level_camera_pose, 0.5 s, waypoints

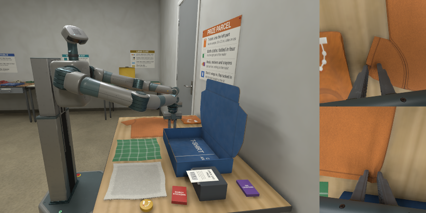R 95 528 1207, 0 100 0, 99 0 13, 24. L 138 528 1525, 0 100 0, -99 0 -13, 24. Base. Camera 1302, 0 26 97, 100 -1 0
R524632552500600500599500513024 L534632631500600500401500487024 B500500500

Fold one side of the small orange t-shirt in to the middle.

R522632551500600500599500513007 L533632631500600500401500487007
